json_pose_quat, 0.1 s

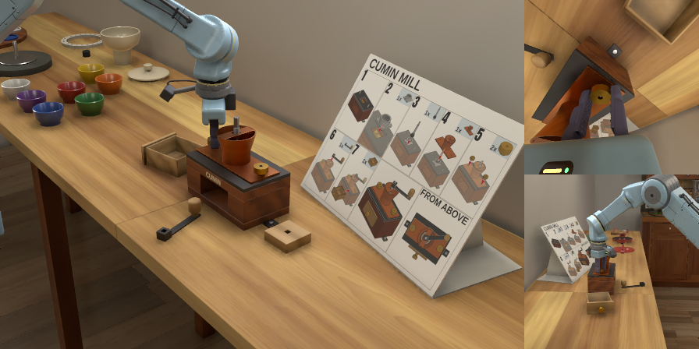R 562 -313 112, 1 0 -100, 56 83 0, 28. Base. Camera -138 -1375 672, 54 71 -45, 79 -61 1
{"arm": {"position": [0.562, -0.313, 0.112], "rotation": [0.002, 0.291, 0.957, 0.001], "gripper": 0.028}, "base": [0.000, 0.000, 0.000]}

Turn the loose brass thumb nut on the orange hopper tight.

{"arm": {"position": [0.561, -0.315, 0.112], "rotation": [0.002, 0.324, 0.946, 0.001], "gripper": 0.000}}
